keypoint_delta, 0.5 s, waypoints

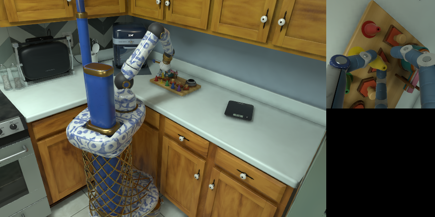R 25 702 1766, -16 85 50, 66 -28 69, 26, tips 0 -15 146, 23 13 147, -18 12 149. Base. Camera 795, 2 50 87, 100 -4 0

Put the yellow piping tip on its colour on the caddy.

R497512483498496502476505487t500503500i500500500m502496499 B500500500
